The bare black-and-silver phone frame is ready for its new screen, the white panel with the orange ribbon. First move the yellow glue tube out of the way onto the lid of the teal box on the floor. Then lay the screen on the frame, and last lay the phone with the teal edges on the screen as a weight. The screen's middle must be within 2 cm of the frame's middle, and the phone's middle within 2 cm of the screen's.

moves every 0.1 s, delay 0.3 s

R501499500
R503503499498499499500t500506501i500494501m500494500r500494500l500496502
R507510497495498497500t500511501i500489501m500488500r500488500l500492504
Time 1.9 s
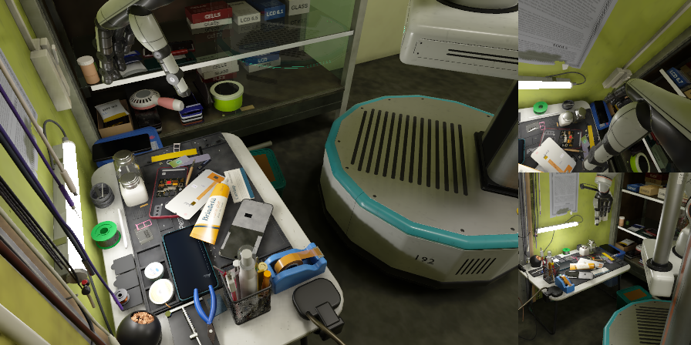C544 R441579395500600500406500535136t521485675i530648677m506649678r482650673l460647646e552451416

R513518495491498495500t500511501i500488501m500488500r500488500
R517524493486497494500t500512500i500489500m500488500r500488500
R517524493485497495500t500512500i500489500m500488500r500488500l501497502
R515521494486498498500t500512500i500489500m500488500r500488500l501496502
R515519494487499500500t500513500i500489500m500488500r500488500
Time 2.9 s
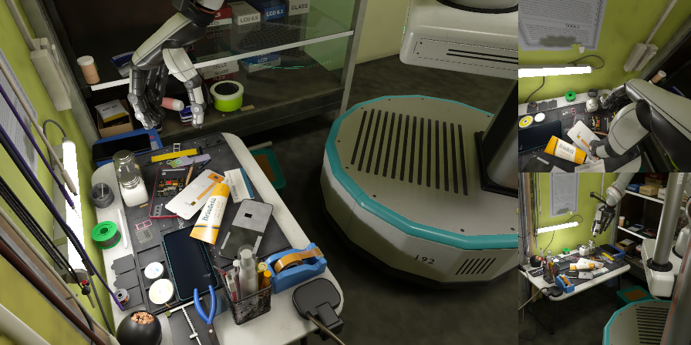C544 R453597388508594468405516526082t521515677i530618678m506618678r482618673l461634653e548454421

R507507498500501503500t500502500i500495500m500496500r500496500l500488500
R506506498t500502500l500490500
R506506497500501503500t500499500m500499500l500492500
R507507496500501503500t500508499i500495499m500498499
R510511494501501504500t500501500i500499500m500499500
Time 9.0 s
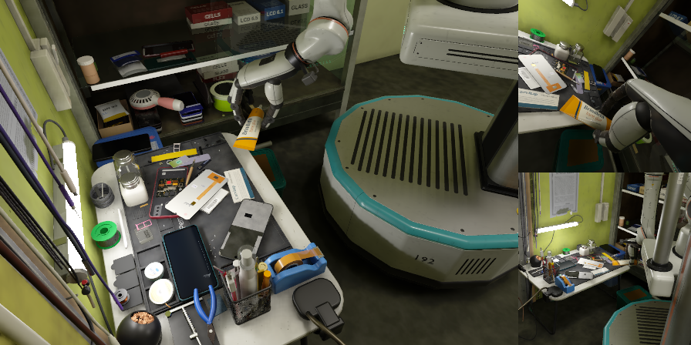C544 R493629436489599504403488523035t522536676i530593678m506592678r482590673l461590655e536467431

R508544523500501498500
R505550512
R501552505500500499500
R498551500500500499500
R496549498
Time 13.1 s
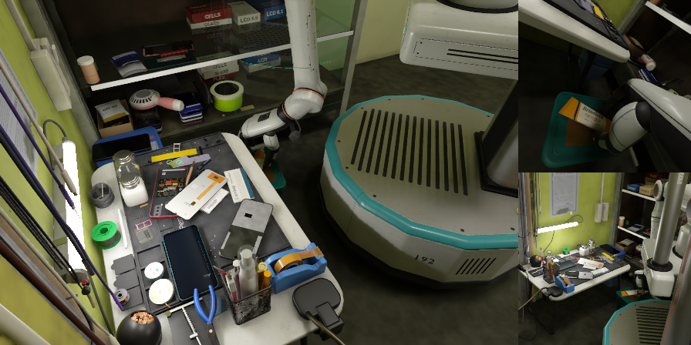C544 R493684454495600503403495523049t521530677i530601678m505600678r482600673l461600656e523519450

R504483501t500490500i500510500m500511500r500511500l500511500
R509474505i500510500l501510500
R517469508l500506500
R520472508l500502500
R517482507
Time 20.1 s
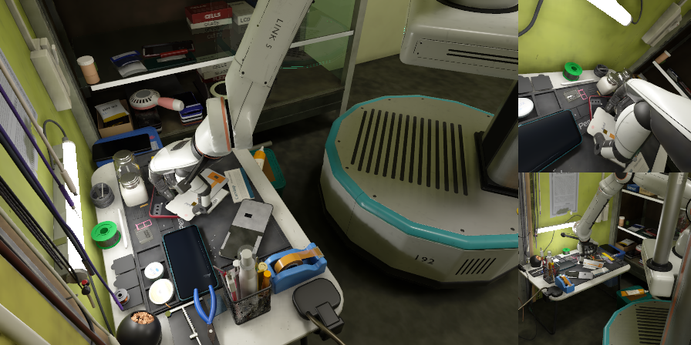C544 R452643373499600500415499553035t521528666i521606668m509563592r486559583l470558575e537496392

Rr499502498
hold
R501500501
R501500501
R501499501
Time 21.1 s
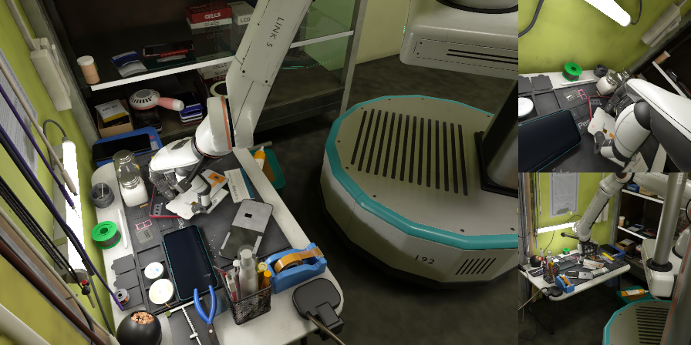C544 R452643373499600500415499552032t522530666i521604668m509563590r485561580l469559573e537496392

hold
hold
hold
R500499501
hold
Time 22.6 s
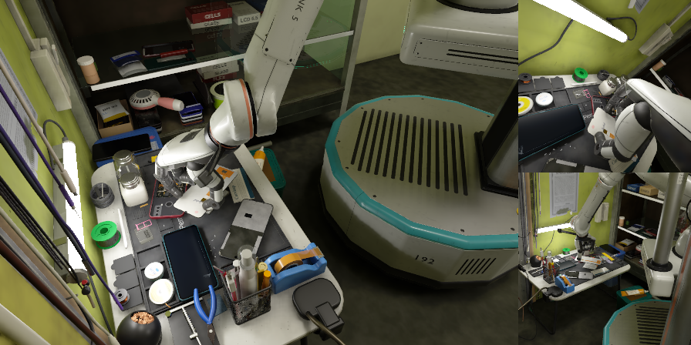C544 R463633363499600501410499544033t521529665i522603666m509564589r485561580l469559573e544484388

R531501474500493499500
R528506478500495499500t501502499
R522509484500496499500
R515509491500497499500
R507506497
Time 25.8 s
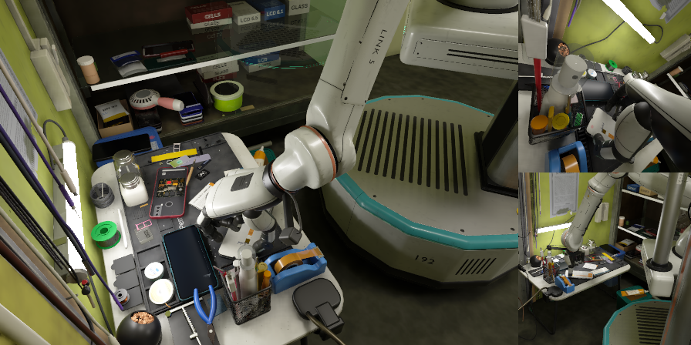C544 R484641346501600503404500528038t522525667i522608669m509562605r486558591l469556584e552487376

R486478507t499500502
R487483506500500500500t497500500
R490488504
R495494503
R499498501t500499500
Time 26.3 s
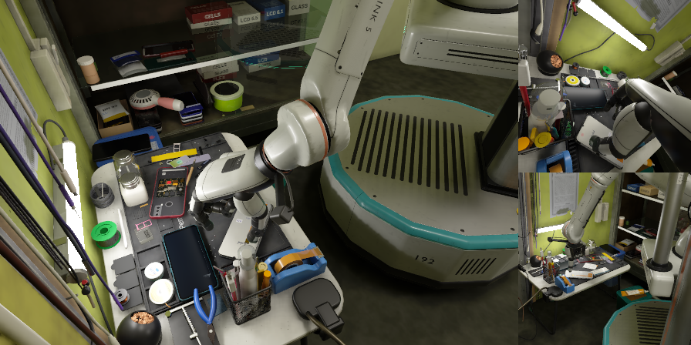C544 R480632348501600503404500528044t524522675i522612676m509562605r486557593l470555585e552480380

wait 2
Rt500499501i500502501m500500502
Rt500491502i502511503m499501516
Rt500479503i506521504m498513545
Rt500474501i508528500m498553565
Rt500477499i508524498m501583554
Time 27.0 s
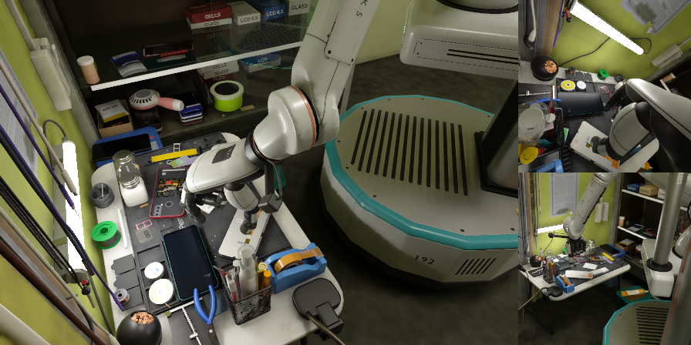C544 R477629349501600503404500528046t522520675i522613676m509562605r486557593l470555585e552478382

Rt500483497i507514497m502562527
Ri504507499m502535503
Rm501514499
hold
hold
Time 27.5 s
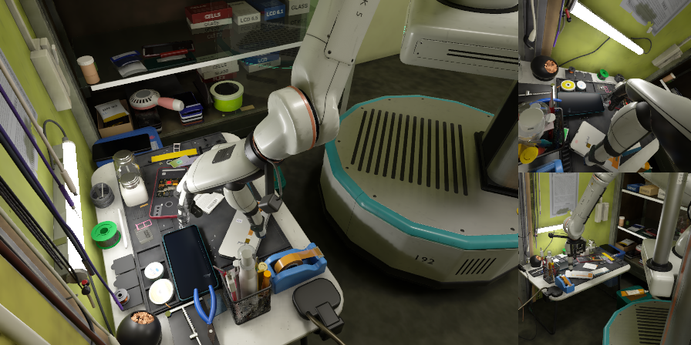C544 R477629349501600503404500528134t522487676i533647677m509638679r486557593l470555585e552478382

hold
hold
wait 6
R496499501500496500500t500507501i500494501m500497500
R491499502499491501500t500513501i500488501m500492500
R487499504499487501500t500516501i500485501m500488500
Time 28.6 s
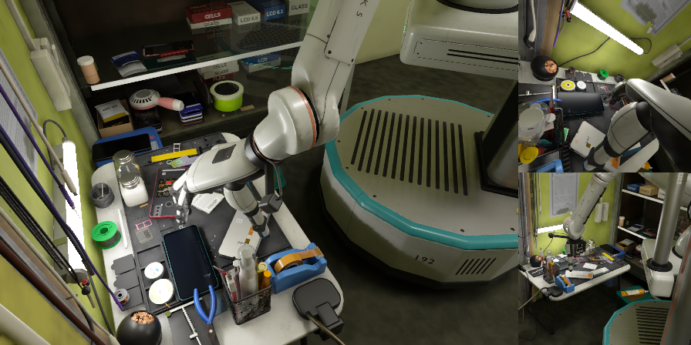C544 R477629349501600503404500528136t522484675i533649677m509649678r486557593l470555585e552478382

R485499504499484501500t499513500i500487500m500488500
R485499504498482501500t499506500i500495500m500488500
R486499504498482501500t500505500i500495500m500495500
R487499504498483501500m500495500
R488499503498484501500t500505500i500499500m499500500
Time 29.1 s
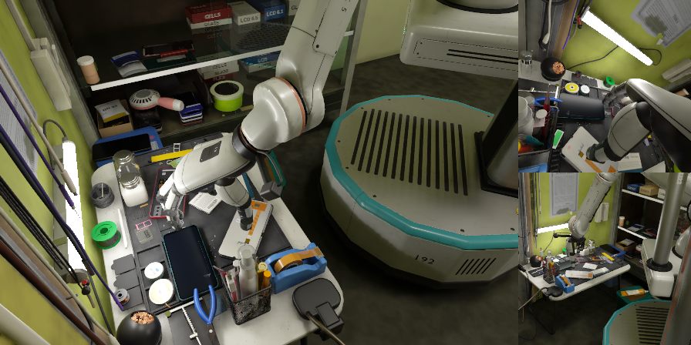C544 R470629350499600503400499502108t521503676i533631678m509634678r486557593l470555585e547477387

R489499503498485501500t500507500i500498500m500497500r500500497l501501497
R489499503498486501500t500499500i500499500r500500501l500501500
R489499503498489500500r500500501
R490499503498491500500t500496500m500499500l500500502
R492499502498493500500
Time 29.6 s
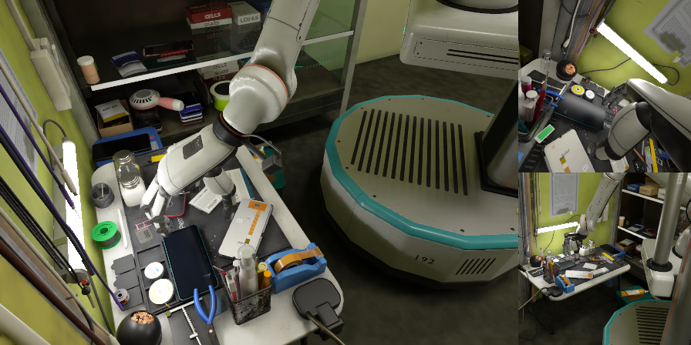C544 R464629352497600501403498475098t521509676i533628678m509630678r486557592l470556583e543478393

R495499502499496500500
R497499501499498501500
hold
hold
hold
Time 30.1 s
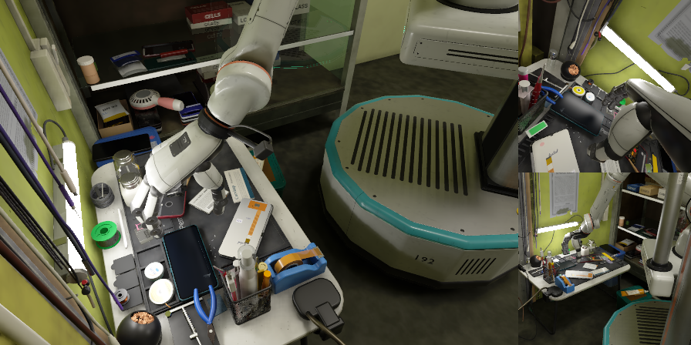C544 R460629353497600499408497462101t521505676i533628678m509628678r486557594l470556585e539479398

R497506499
R494513497
R494519497
R495519497
R497515499
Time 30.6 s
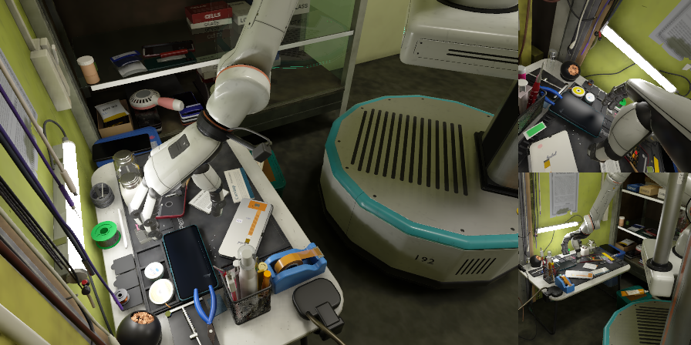C544 R459631352497600499408497461101t521505676i533628678m509628678r486557594l470556585e539480398

R498510500
R500507500
R501506500t500502500i500497500m500497500
R502503500t500506500m500498500r500500499l500500499
R503500501t500512500i500494500m500495500r500500496l501500496
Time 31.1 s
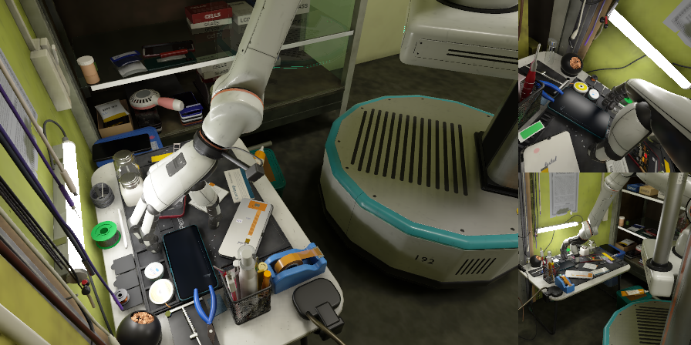C544 R456640351497600499408497461101t521505676i533628678m509628678r486557594l470556585e536489397

R504500502t501522499i500490500m500489499
R504500502t501522499i500488500m500486499r500500496l501501496
R504500502t501518499i500489500m500487499r500500496l501501496
R504500502t499489501i501498500m500499501r500500503l500500503
R505500502t499485501i500497500r500500503l500498504
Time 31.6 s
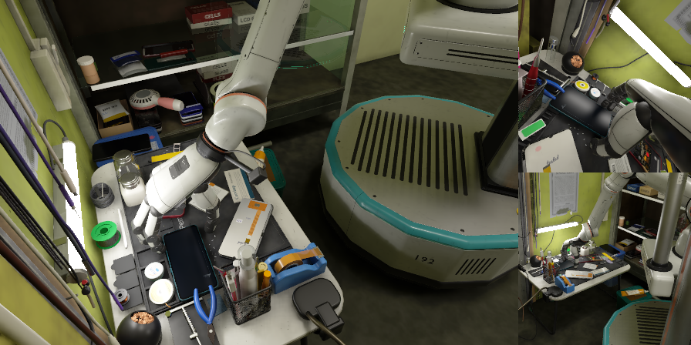C544 R457641352496600498408496461072t522526676i533619678m509618677r486557590l470556581e536490396

R505501502500500500500i500495500m500498501r500501505
R505501502t500497500m500497501r500500502l500500502
R505501502t500503500i500493500m500496501
hold
Rt500500499i500498500m500501500
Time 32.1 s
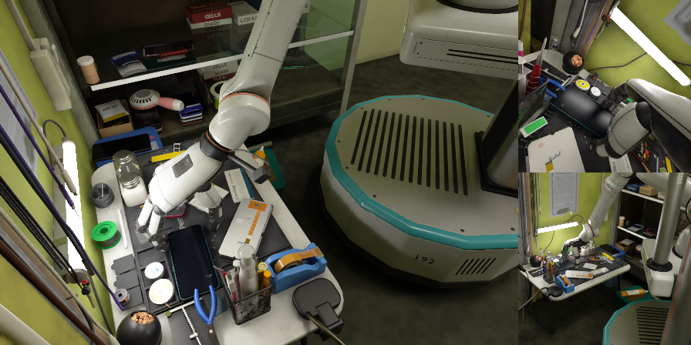C544 R458641352495600498408495462082t521514677i534618678m509617678r486557592l470555584e536490396

R501501500t500499500m500502500
R500501500i500499500m500503500
R500501500501499498500i500500499
R500501500501499497500
R500500500501500497500
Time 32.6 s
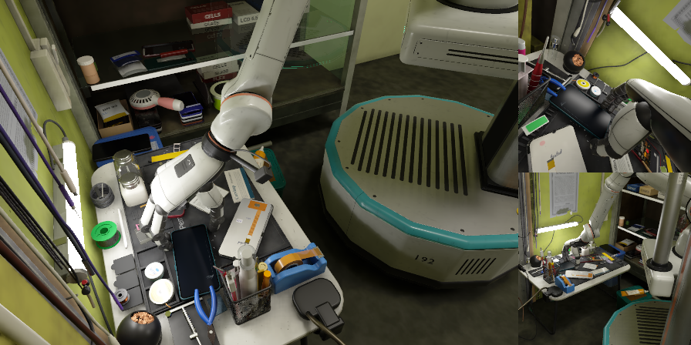C544 R459642352496600498408495462078t521516677i533615678m509616679r486557593l470555585e536490396

R500500500t500503499i500499500m500496499
R499500499t500505500i500499501m500494500
R498500499t500505500
R498499499t500504500m500495500
R499500500500500499500t500505500i500498500m500498499
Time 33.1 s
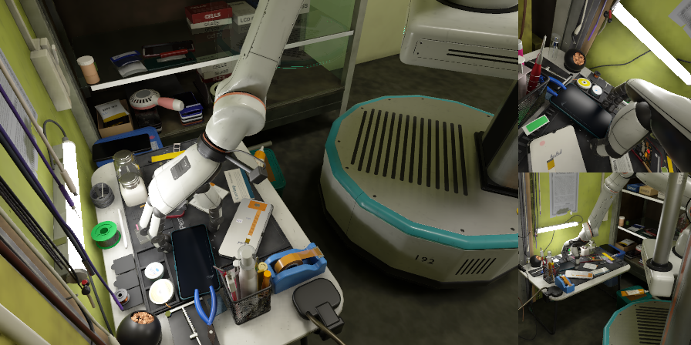C544 R459642352499600500408499461077t521517677i533616677m509615678r486557593l470555585e536490396

Rt501517498i500493499m500493498r500501497l501500497
Rt502528496i499488499m500488497r500500496l501501496
Rt502532495i499486499m500487497r500500496
Rt502532494i499485498m499485496r500500496l501501496
Ri499484498m499485497r500500496
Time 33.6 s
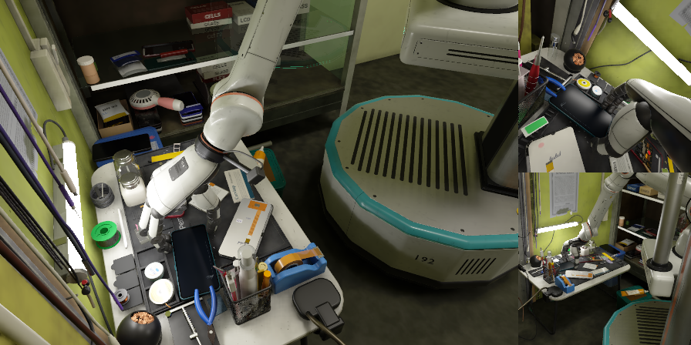C544 R458642352500600500408500461071t521520677i533613678m509611678r486557592l470556583e536491396

Rr499500496l501501497
R500498501r499501496l500501497
R499494503
R497490506r500501496l500501497
R495488510
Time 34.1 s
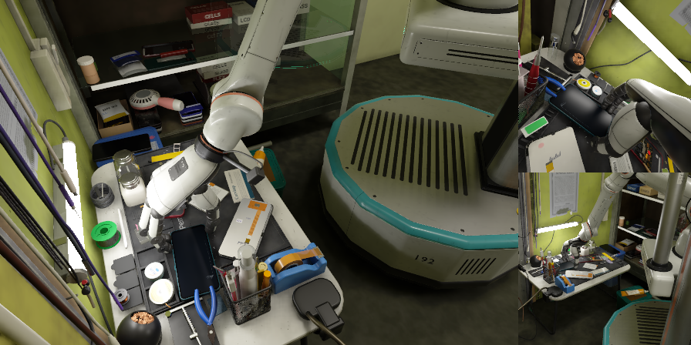C544 R458642352500600500408500461069t521521677i533613678m509611678r486557585l470557577e536491396

R495488512r500501497l500501497
R499483510500502500500
R505478509499504500500r500502498
R520483511498509500500
R533493514498515500500
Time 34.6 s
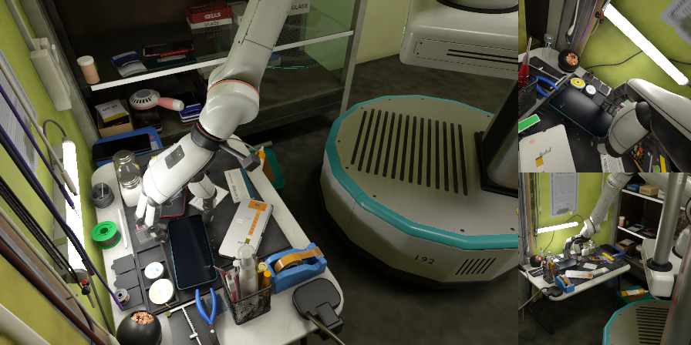C544 R456638356500600500408500461069t521521677i533613678m509611678r486558581l469559573e535488399

R538499514498518499500r499502499
R536499513499518499500
R535499513499518499500
R535500513499517499500
R535501513499516499500
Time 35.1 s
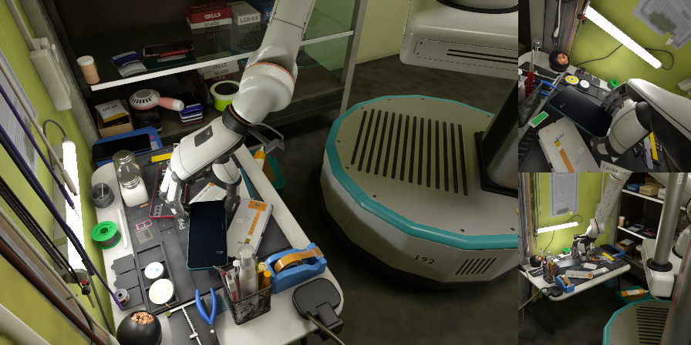C544 R472632363499600495401499488069t521521677i533613678m509611678r486561579l469559573e542475397

R534503514499515499500
R527504512499512499500
R520505509499507499500
R510503505500503500500
hold
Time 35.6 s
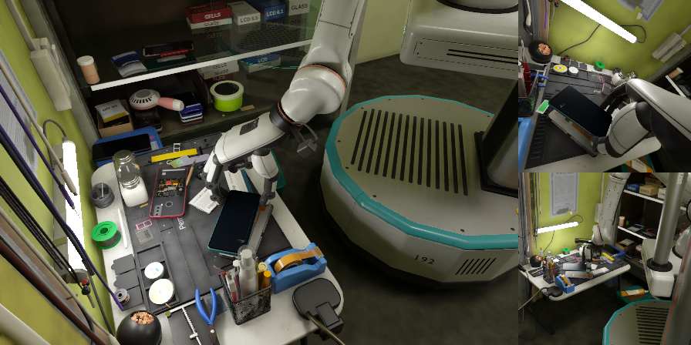C544 R488633369498600492401499515069t521521677i533613678m509611678r486561579l469559572e547471393

hold
R502502500502500500500
R503505500504500501500
R502507500
R501507500501500501500
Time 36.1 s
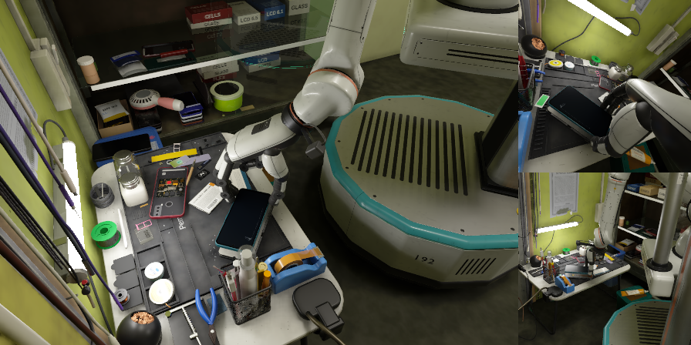C544 R491635371498600493402499520069t521521677i533613678m509611678r486561579l469559572e548472391

R501508501
R501506500
R501503500
R501500500499500501500
hold
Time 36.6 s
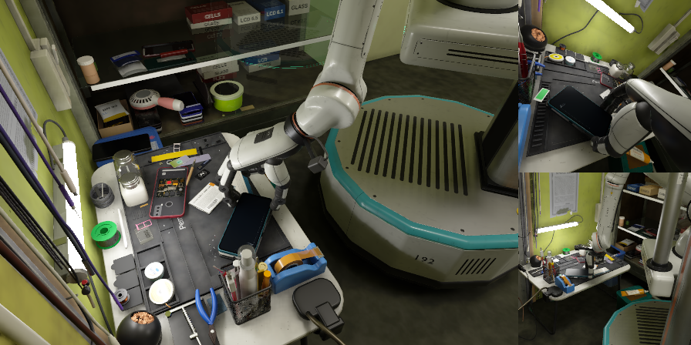C544 R492640371497600496402498520069t521521677i533613678m509611678r486561579l469559572e548477387

hold
R500499500500500500500t502524497i499488499m500489498
Rt501508500i500496500m500496500
Rt500499500i500501500m500501500
Rt500499500i500501500m500501500
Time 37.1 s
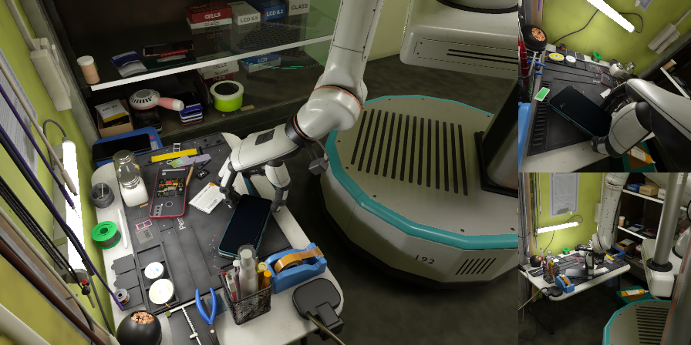C544 R492640371496600496402497520069t521521677i533613678m509611678r486561579l469559572e548477387

Rt500499500i500502500m500502500
Rt500499500i500502500m500502500
Rt500495500i500506500m500506500r500499502l500499502
Rt500494500m500506500l500500504
Rt500496500i500502500r500497508l500498504
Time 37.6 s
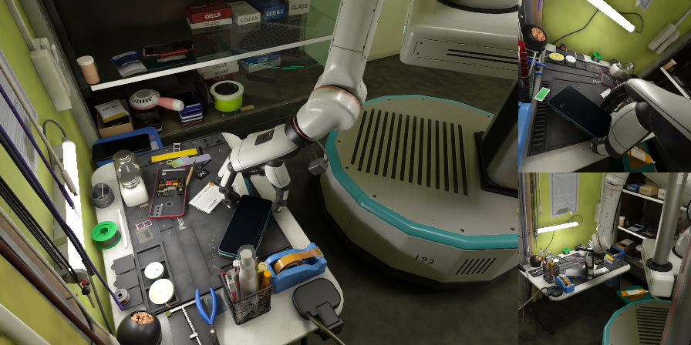C544 R492640371496600496402497520074t521518677i533615678m509613678r486561579l469559572e548477387

Rr500498505l501498508
R500498501r501496506
R501491501r500499507l501500504
R502483501l501500502
R505473502r500501505l501500502
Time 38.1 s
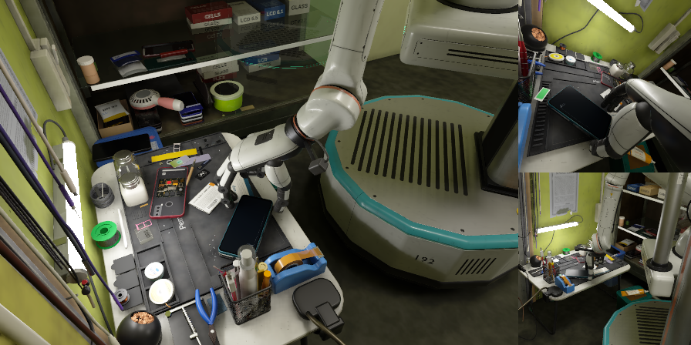C544 R492640371496600496402497520084t521513677i533619678m509619678r486558587l469556581e548477387

R508464504
R512459506r500500501l500499501
R514461506l500499501
R512470505
R508480504
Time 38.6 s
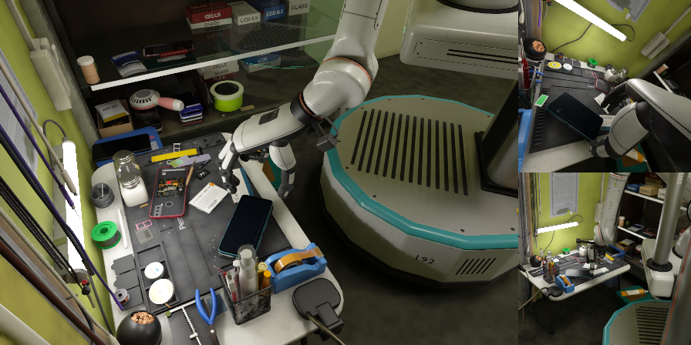C544 R495627372496600496402496520084t521513677i533619678m509619678r486557594l470556584e552467390

R504491503
hold
hold
hold
hold
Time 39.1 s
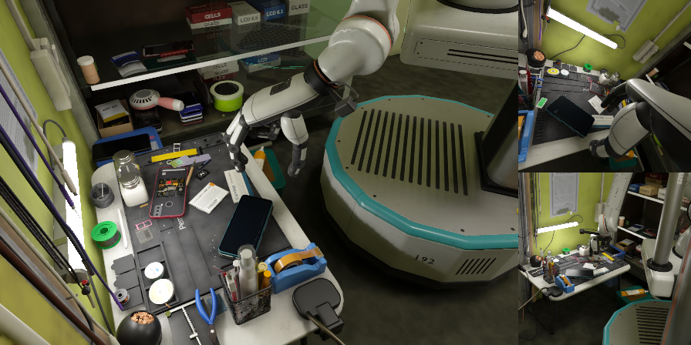C544 R499615374496600496402497520084t521513677i533619678m509619678r486557594l469556584e560454396

hold
hold
hold
hold
hold
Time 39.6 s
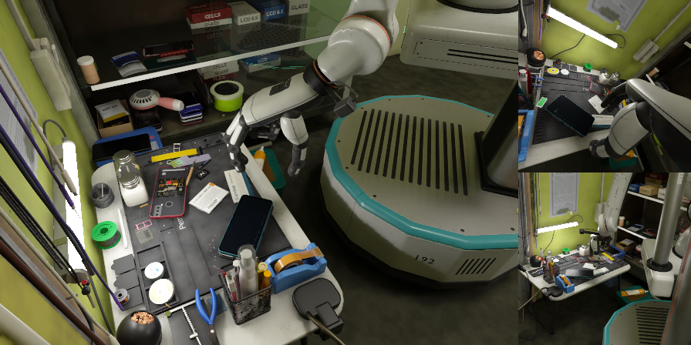C544 R499615374496600496402497520084t521513677i533619678m509619678r486557594l469556584e560454396

hold
hold
hold
hold
hold
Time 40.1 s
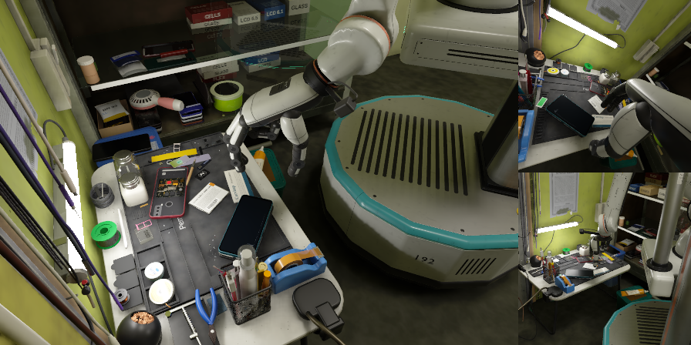C544 R499615374496600496402497520084t521513677i533619678m509619678r486557594l469556584e560454396

done
